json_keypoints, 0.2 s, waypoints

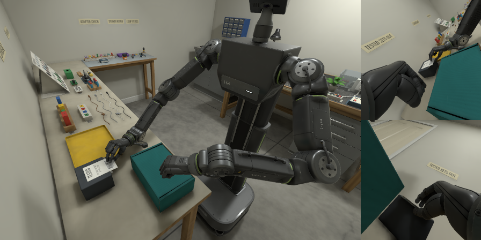R 685 -174 79, 79 41 -45, 40 21 89, 9, tips 13 29 105, 20 50 106, 5 49 106, -8 33 55, -18 33 50. L 569 74 159, 23 -29 -93, -56 74 -37, 0, tips 18 -37 68, 14 -41 105, 6 -37 62, -9 -34 56, -19 -33 50. Base. Camera 776 367 627, -54 -62 -57, -78 63 4
{"right": {"points": [589.8, -222.6, 133.5, 679.1, -176.6, 66.2, 690.6, -170.6, 91.7], "thumb": [13.1, 28.6, 104.7], "index": [19.9, 50.5, 105.9], "middle": [5.2, 49.1, 105.7], "ring": [-8.4, 33.3, 55.1], "little": [-18.2, 32.8, 50.5]}, "left": {"points": [541.5, 109.5, 270.4, 563.3, 81.8, 155.3, 574.6, 67.0, 162.8], "thumb": [17.8, -37.0, 67.8], "index": [14.3, -40.7, 104.8], "middle": [5.6, -36.7, 62.4], "ring": [-8.7, -34.0, 55.7], "little": [-19.0, -32.6, 50.4]}, "base": [0.0, 0.0, 0.000]}

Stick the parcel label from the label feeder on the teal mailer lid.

{"right": {"points": [589.8, -222.4, 133.4, 680.8, -175.5, 70.0, 688.8, -171.4, 87.8], "thumb": [12.6, 33.6, 104.7], "index": [19.9, 44.0, 105.9], "middle": [5.2, 43.6, 105.6], "little": [-18.1, 32.8, 50.6]}, "left": {"points": [541.5, 109.6, 270.4, 563.4, 81.8, 155.2, 574.7, 67.1, 162.7], "thumb": [17.3, -37.6, 67.6], "index": [14.2, -40.5, 105.0], "middle": [5.7, -36.7, 62.3], "ring": [-8.6, -34.3, 56.4], "little": [-19.1, -32.5, 50.2]}, "base": [0.0, -0.2, 0.000]}
